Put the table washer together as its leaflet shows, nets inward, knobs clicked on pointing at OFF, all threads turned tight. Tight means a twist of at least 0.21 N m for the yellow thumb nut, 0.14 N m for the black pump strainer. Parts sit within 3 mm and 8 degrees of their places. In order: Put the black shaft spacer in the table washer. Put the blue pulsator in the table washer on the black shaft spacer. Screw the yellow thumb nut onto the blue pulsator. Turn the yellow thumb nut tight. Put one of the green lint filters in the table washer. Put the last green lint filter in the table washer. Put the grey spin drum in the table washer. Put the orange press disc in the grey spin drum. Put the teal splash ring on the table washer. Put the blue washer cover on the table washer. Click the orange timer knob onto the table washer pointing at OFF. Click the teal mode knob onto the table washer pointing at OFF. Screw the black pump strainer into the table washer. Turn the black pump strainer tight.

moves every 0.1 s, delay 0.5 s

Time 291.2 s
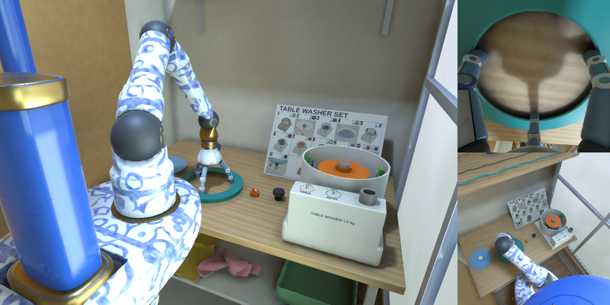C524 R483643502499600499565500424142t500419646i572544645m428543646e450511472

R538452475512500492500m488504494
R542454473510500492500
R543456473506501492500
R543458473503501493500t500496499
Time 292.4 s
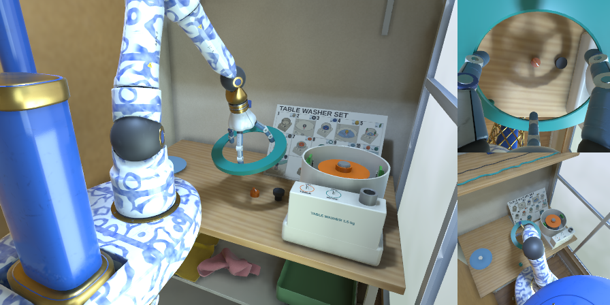C524 R519596480521595523565504425142t500422647i574543644m426543645e457479432

R563493475494499505500
R563496476493499508500i509504495
R561502477493498510500
R558510478493498512500t500494498
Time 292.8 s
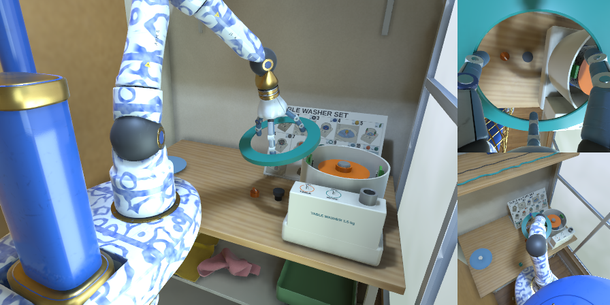C524 R542584469524595518566497425142t500422647i575542645m426542645e463480433

R545515483494499511500m490505494
R526518490496500507500i509504494
R510512497499500503500
R503505499
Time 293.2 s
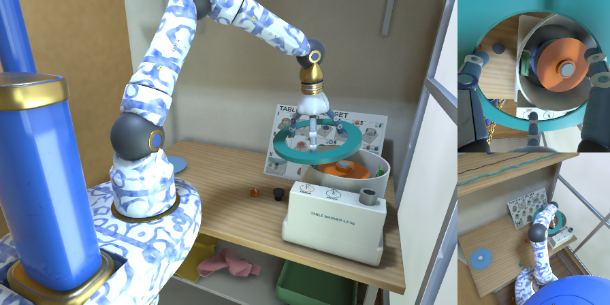C524 R568581458516598509568496427142t500421647i575542645m426542645e483490442

hold
Rm490506494
Rt500493497
Ri509505495
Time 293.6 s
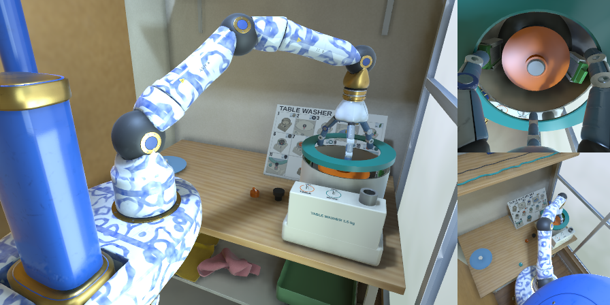C524 R586588450499600501569501428142t500421647i574542645m426542645e506509443

R500500501
R499504502500500501500
R499508503501499503500
R500510502501500503500m491506494
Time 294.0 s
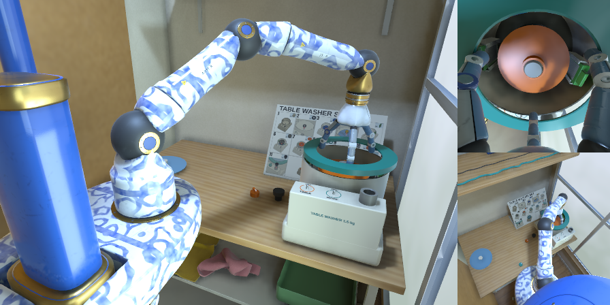C524 R587589450498600501569502428142t500421647i574542644m426542645e508511443

R500509501501500502500t500492497i508505495
R500508500
R500507500m491506495
R500506500
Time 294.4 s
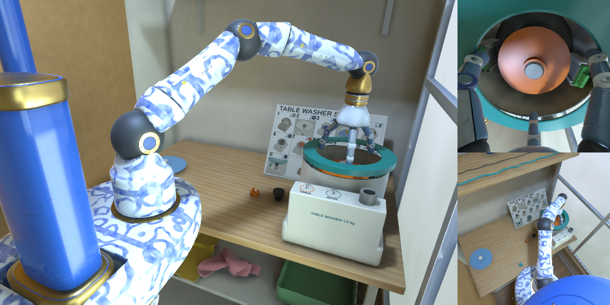C524 R587590451497600501569503428142t500422647i574542645m426542645e508511443

R500506500t500499500i503502499m497503499
Rt500502500i498500501m505498501
Ri497499501m507496501
Ri495498501
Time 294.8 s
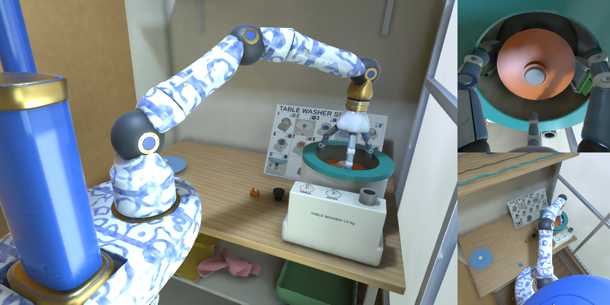C524 R587594451495600502570505428142t500421647i574542645m426542644e510514443

Rt500501500i497498501m504498501
Ri496498501
Rt500505502i492495503m509495503
R500498500t500499500i497498500m501500500
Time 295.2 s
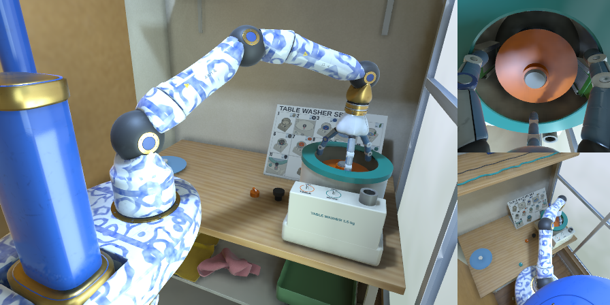C524 R587596451495600502570505428142t500421647i573542645m427542645e511515443

R500492500t500504501i493496502m508496502
R498483500500500499500t500500499i501500499m499500499
R491471503502499495500t500506499i496498499m504497499
R481464509504499491500t500509499i493496499m507496499
R464468517508499484500t500510499i491495499m508495499
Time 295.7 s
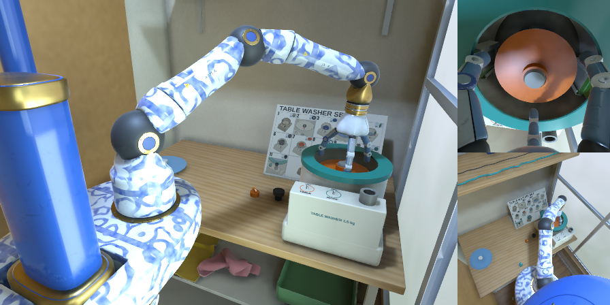C524 R587596451495600502570505428137t500424647i567539647m434538647e511515443

R450479523511498479500t500509500i491495500m509495500e423440490
R440489526511498479500t500507500i490494500m510495500e424448479
R439497527510498483500t500505500i490494500m510494500
R441504527508497488500t500505500i490494500m510494500
